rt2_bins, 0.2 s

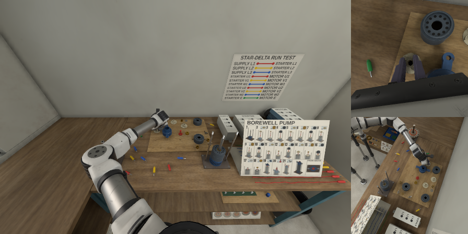R 855 314 38, 42 40 -82, 68 -74 -1, 18. Base. Camera 255 21 623, 78 19 -59, 24 -97 0

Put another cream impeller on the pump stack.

0 121 118 153 128 128 128 236 128 128 128
